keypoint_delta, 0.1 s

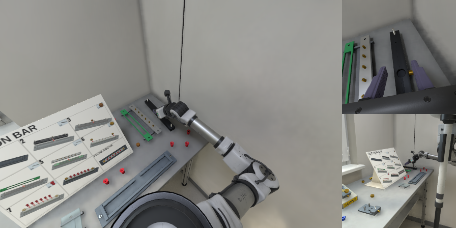R -69 544 566, -48 59 65, 81 1 59, 48. Base. Head -9 46. Camera 598, 0 72 70, 100 0 0

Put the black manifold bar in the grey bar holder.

R493520510500500500500500500 B500500500
